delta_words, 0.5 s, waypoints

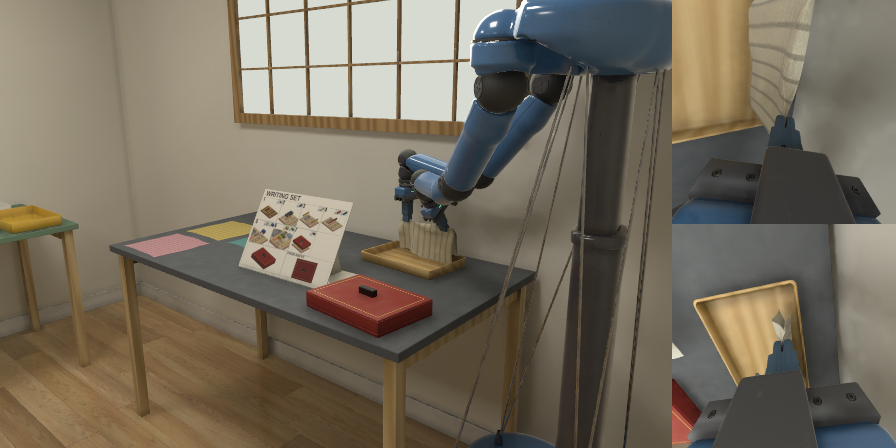R 260 510 2083, 0 100 1, 73 0 68, 2. L 374 512 1951, 42 82 39, 60 -57 56, 2. Base. Camera 654, 0 25 97, 100 2 0

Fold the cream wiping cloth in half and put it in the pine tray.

R left 18 down 16 near 15 tipaway 0 open 3 L left 18 down 15 near 15 tipnear 1 ccw 1 tipleft 2 open 3 B500500500
